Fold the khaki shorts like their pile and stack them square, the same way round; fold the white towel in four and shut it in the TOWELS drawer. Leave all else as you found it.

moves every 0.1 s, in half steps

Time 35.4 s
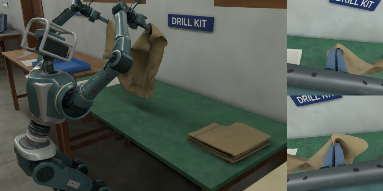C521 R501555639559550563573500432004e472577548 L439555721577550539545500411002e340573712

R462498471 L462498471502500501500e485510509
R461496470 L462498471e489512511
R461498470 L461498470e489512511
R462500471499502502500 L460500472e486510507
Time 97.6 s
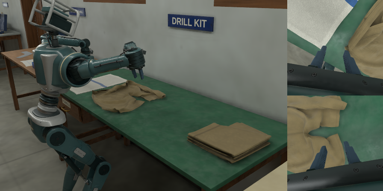C521 R488638687520594526579500438047e485586600 L391648758500600501585500448045e321589779

R526484420493512506500e484504430 L495490511500510500503
R526482420493514506500 L495490511500510500500
R528482419493514506500 L495490511500510500500
R526482418493512506500 L495488511500510500500
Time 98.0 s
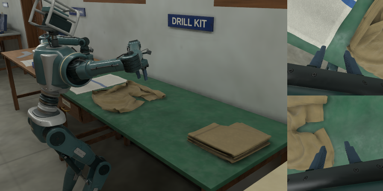C521 R493634669518596520572501431047e481587585 L390646760501600500581500442048e318590778

R526482418494512504500 L495488511500510500500
R526482418494512504500 L495490513500510500500
R528482419493514506503 L495490513500510500500
R527482420493514506500 L495490511500510500500
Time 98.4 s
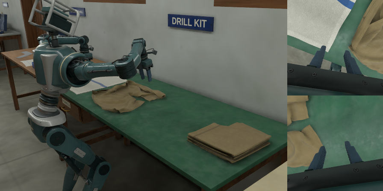C521 R499630651516598514565500424050e475591572 L389644763501600500576500435048e316591777

R525482421494512504500 L495490511500510500500
R521486435496510505500 L496492509500508500500
R515490454497508503500 L498494506
R508494477497504501500 L498496504500502500500
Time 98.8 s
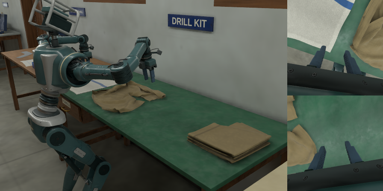C521 R503627638514598511560500420050e470594565 L388642764501600500573499432048e315591777

hold
R500500500
hold
R501502503 L504502502
R504506517 L516504503502502501500
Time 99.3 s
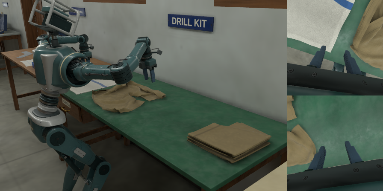C521 R503627638514598511560500420050e470594565 L389642765501600500573499432048e315591777

R509514534501502498500e515484522 L534506508503502499500e530478506
R513522556502502496500 L554510512504504495500
R518526571504502495500 L567510516505506493500
R519530578504502495500 L574512516505506493500
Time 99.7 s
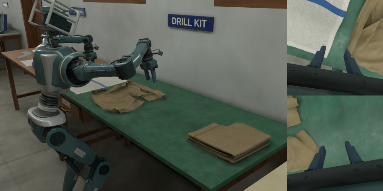C521 R506631649517598512559500419050e475591572 L399644767503600503571500429048e325586779

R519528578504504495500 L575512517505506493500
R517528577504504495500 L576512515505506493500
R517528577504502495500 L574512514506506492500e560486502
R520528576502502494500 L574512516506506492500
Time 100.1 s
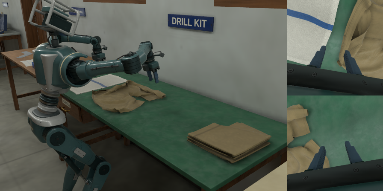C521 R510637666520597514557500418050e482589586 L416646771508599507567499426048e339583780

R519528578502504494500 L573512518507506494500
R519530578504504495500 L575512517507506494500
R520530576504502495500 L576512515506506492500
R519528578505502493500e511500570 L574512516506506492500e558500492
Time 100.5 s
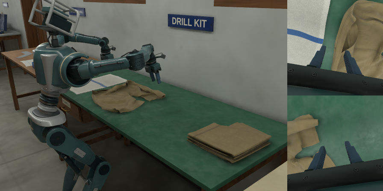C521 R514644683523596515555500416050e486590602 L432649775513599511564500423048e353583780

R517528577505502493500 L574512516505504493500
R517528577504502495500 L574510516505504493500
R518528575504502495500 L572510515506506492500
R515522561502502494500 L557510514505506493500
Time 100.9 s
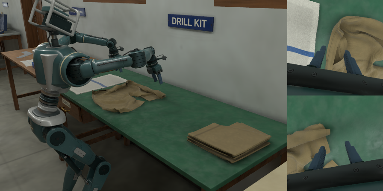C521 R518650700527595517553500415050e487591618 L448651779518597514561500421048e365585777

R510514543502502496500 L542506509504504495500
R506506522 L523502503
L506500501
hold
